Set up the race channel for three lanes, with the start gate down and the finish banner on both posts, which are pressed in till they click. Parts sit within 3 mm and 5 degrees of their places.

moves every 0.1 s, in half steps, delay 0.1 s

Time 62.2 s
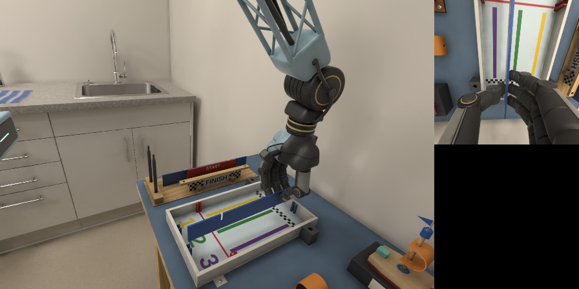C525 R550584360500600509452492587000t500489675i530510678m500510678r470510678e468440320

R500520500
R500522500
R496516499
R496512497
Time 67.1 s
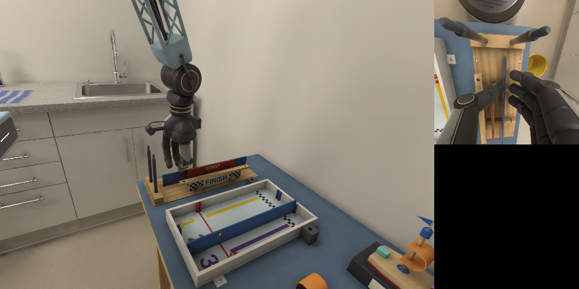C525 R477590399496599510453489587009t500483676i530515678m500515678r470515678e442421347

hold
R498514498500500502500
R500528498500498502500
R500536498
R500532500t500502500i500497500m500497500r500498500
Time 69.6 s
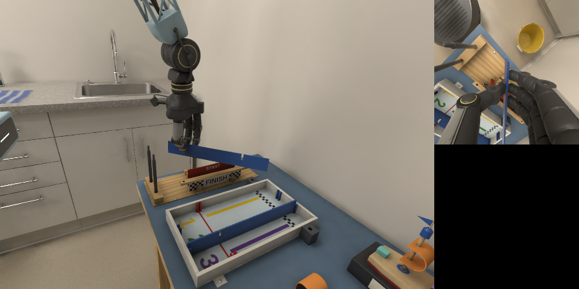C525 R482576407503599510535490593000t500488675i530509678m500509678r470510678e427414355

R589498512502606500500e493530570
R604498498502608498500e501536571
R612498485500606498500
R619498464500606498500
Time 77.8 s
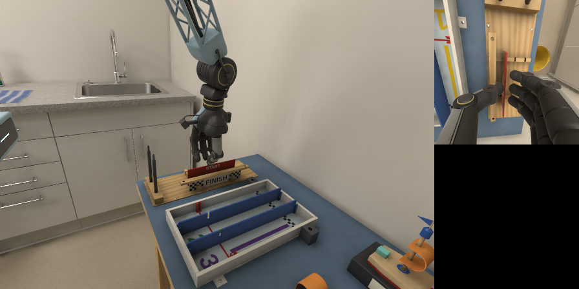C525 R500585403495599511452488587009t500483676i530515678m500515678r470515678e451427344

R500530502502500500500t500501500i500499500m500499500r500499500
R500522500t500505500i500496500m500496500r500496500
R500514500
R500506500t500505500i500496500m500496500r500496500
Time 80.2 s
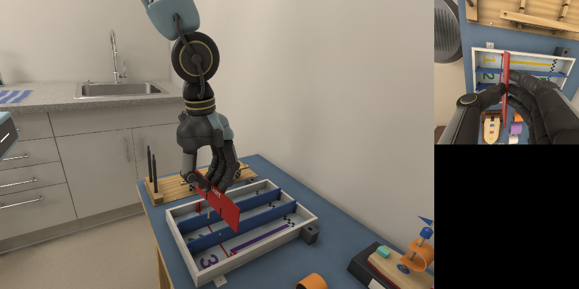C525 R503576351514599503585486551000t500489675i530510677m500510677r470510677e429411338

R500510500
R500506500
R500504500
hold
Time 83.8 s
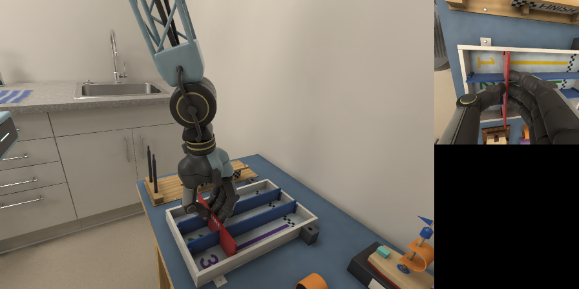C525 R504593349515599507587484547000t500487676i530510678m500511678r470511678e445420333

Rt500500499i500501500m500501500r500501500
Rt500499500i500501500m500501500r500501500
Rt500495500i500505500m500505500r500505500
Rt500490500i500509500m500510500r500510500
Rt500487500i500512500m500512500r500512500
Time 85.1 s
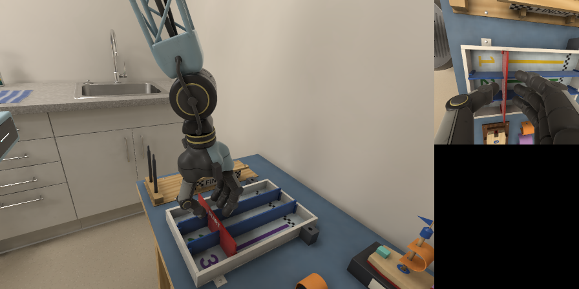C525 R503587349515599507587484547029t500473675i530525678m500525678r470524678e440416333

R420426556497498504500
R409438562497498506500e400458518
R406446568497500506500e403464513
R404448568497500506500
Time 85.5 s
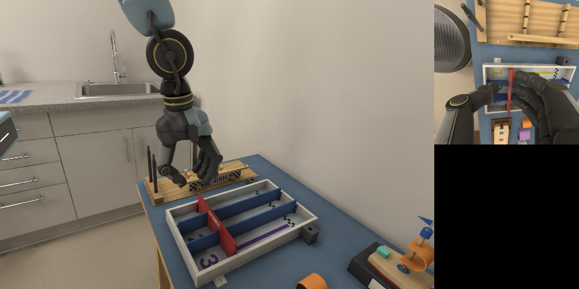C525 R489572359513599506587486548029t500473675i530525678m500525678r470525678e420406337

R402450569497500506500
R407460564497500506500
R427482551
R450502536
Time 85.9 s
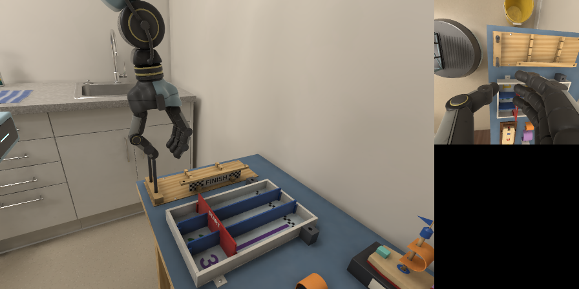C525 R469562373510599504587489548029t500473675i530525678m500525678r470525678e401400337

R474514520
R491514509
R498510500500500502500
hold
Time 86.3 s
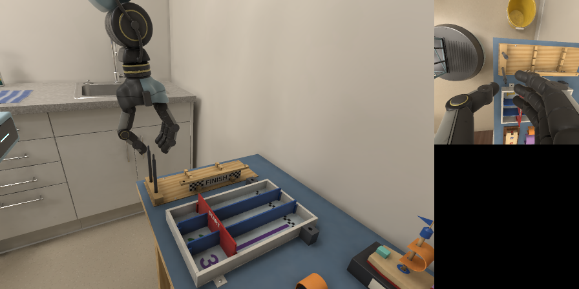C525 R462564378510599504587490548029t500473675i530525678m500525678r470525678e399400339

R500502500
hold
hold
hold
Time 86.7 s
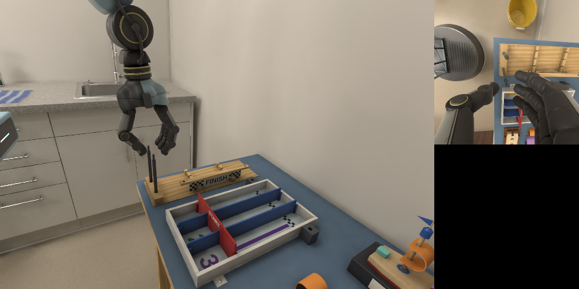C525 R462564378509600504587490548029t500473675i530525678m500525678r470525678e400400340

R500504500
R502524500
R502552500502500500500t500501500i500499500m500499500r500499500
R502580500t500504500i500495500m500496500r500496500
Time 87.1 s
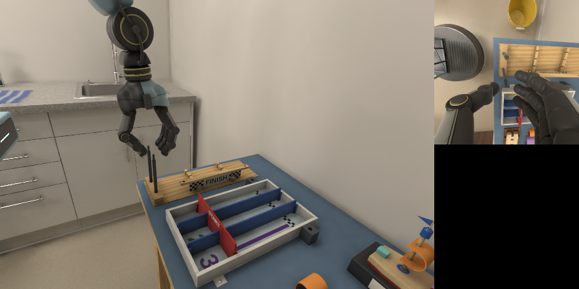C525 R462566378509600504587490548029t500473675i530525678m500525678r470525678e401401341

R500596498
R498600498t500504500m500496500r500496500
R500594498i500499500m500499500r500499500
R500570500t500510497i500495499m500495499r500495499
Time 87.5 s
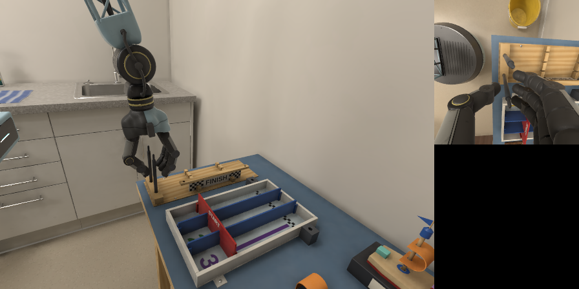C525 R462584378508600504587491548022t500476675i530520678m500521678r470521678e417409351

R500544500t500501500i500497500m500498500r500498500
R500520500t500503501i500496500m500496500r500496500
R500510500t500501502i500496501m500497501r500497501
R500504500t500503501i500496500m500496500r500496500
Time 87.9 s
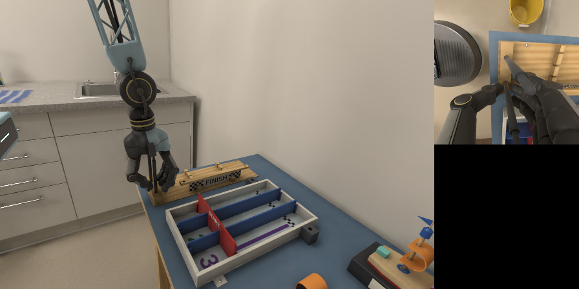C525 R462595378509600504587490548015t500480675i530517678m500518678r470518678e427415357

Rt500504500i500497500m500496500r500496500
Rt500508498i500496499m500496499r500496499
Rt500501500i500499500m500499500r500499500
R500496500t500501500
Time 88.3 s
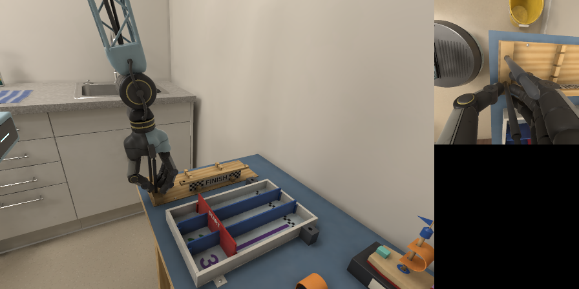C525 R462596377509600505587490548008t500484676i530513678m500515678r470514678e427416357

R500480500500500502500t500504498i500498499m500496498r500498499
R500458500497500504500t500509497i500496499m500494498r500496499
R506432499497500504500t500508497r500497499
R517416495
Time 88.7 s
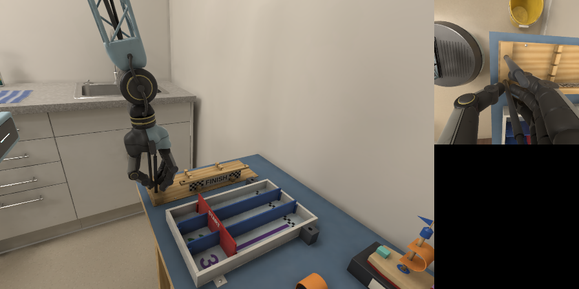C525 R462592377508600504587491548006t500485675i530511677m500515678r470512677e424413355

R550416482500500502500t500505498r500499500
R582428471t500503499m500495498
R613456465t500502499i500501500r500500501
R624482461m500495499r500501501
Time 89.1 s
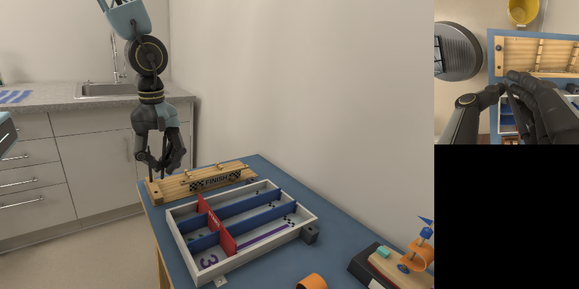C525 R471575375506600504587493548006t500486675i530508677m500516678r470510677e415406345

R628498460t500501500i500502501m500496499
R628500460r500501500
R626500459t500501500
R626500457
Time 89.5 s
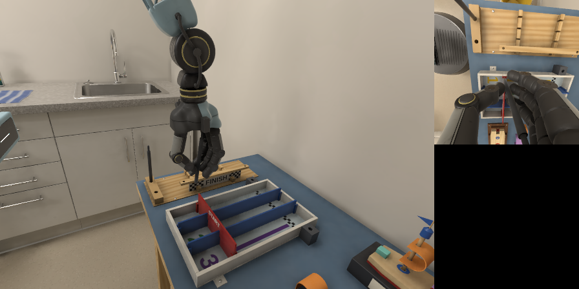C525 R497573367505600504587493548007t500485676i530510677m500515678r470511678e428411341

R626500457r500501500
R626500457t500501500i500501500
R626500459m500497499
R628500460
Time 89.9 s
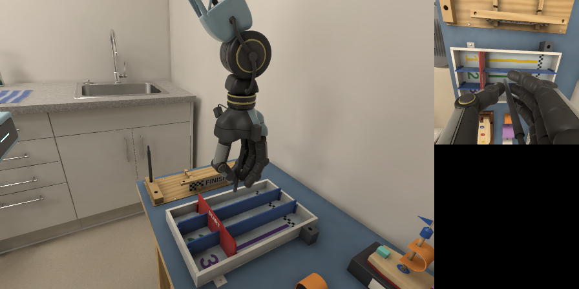C525 R523573358505600504587494548007t500485676i530510678m500515678r470512677e442419338

R628502460
R626504459
R620516460t500501499r500501500
R609530465
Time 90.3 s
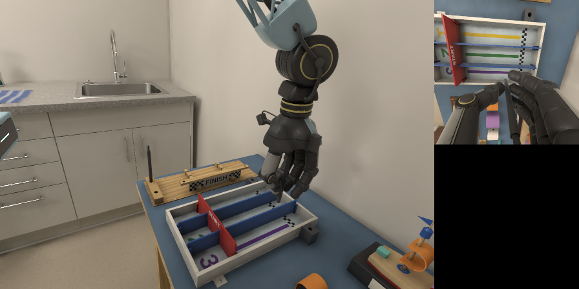C525 R549574350505600504587494548008t500484676i530511678m500515678r470512677e457430334

R577542476
R545542487t500502499m500497499
R517530497t500503499i500499500m500496499r500499500
R504520501t500504499r500498500
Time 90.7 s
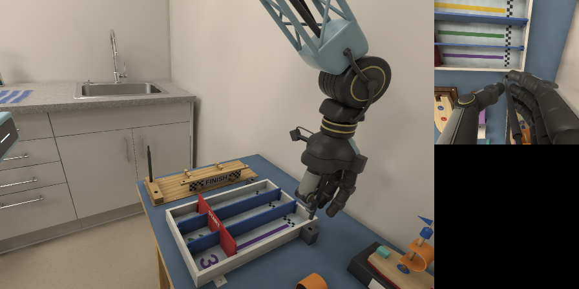C525 R565581344505600504588494548008t500484676i530511678m500515678r470513678e469443332

R500510500m500496499
R498506502
Rt500502499
Rm500497499r500501500
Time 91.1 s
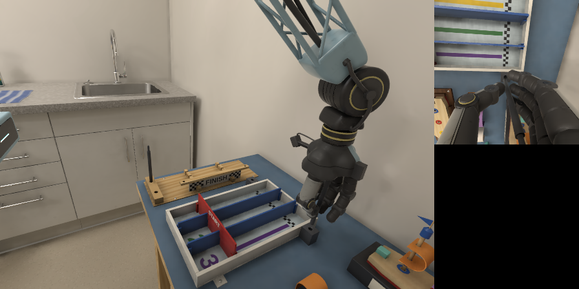C525 R566584344506600504587493548007t500485676i530510678m500515679r470511678e470444332

R500500500t500501500i500501500
Rt500501500
hold
hold
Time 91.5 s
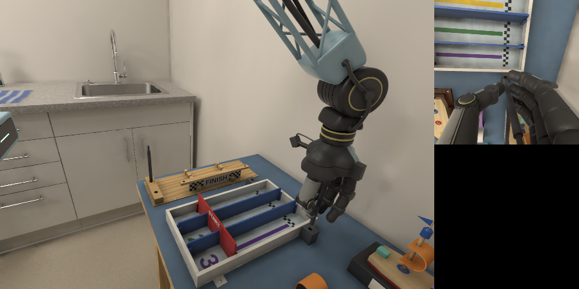C525 R566584345506600504587493548007t500484676i530511678m500515679r470512678e470444332

R498510500501500492500r500501500
R498520500504500486500m500498499
R498526498t500501499
R500526498
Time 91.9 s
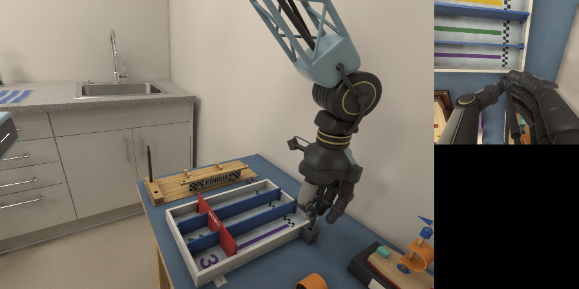C525 R566586345511599505587488548008t500484676i530511678m500515679r470512678e470443331

R500526500
R498522502t500502499m500497499r500499500
R500516500t500504499i500499500m500496499
R500512500r500498500
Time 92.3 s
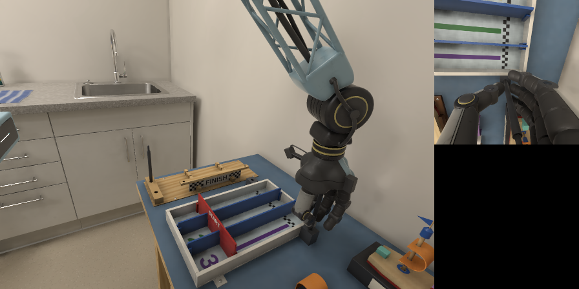C525 R566591345512599506587487548008t500484676i530511678m500515678r470513678e471445331

R500506500t500504499
hold
Rt500502500r500501500
Rt500501500
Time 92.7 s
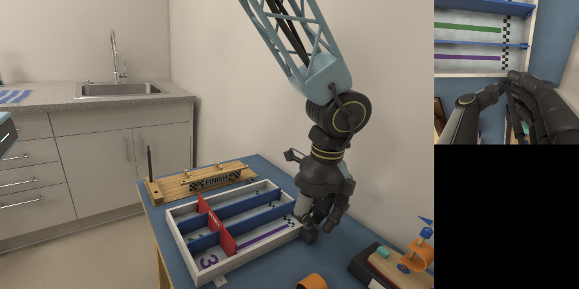C525 R566592345512599506587487548007t500485676i530510678m500515679r470511678e472446331

Rm500497499r500501500
R500502500t500501500m500499500r500499500
R500504500t500500499m500501500r500499500
Rt500499500i500501500r500501500
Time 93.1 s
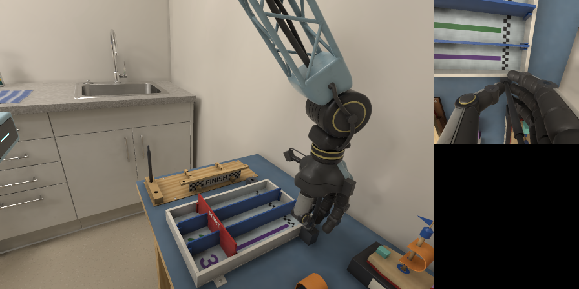C525 R566593345512599506587487548007t500485676i530510678m500515679r470512678e472446331

R500504500i500502500m500501500
R502504500497500504500t500498500m500501500r500502500
R504504501496500510500t500496500i500504500m500503500r500503500
R508504503494500513500t500493499i500508500m500506499r500507500
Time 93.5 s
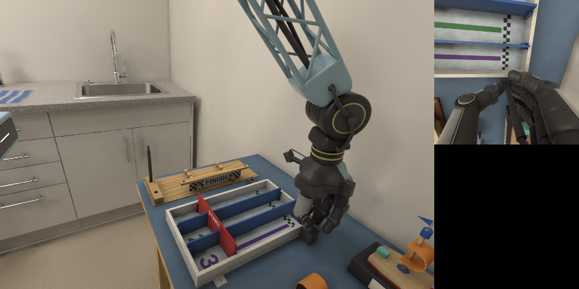C525 R566593344511599505587488548010t500484676i530512678m500517679r470513678e472447332

R506504503494500513500t500491500i500511500m500508499r500510500
R504508503t500492500i500510500r500510500
R502514500497500504500
R500518498
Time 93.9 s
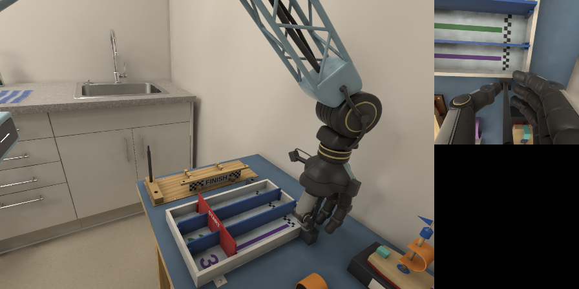C525 R567594345503600502588496548025t500476676i530522678m500524678r470522678e475452334

R500522502500500500500
R500528500
R500534500
Ri500501501
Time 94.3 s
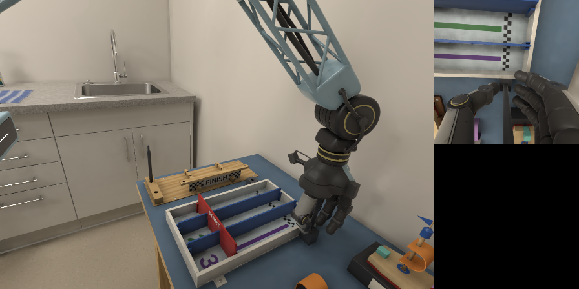C525 R567595345504600502588495548029t500473676i530524677m500525678r470525678e476452334

R498534500
Ri500502501
hold
R498530500
R498510500i500503501
R495486507
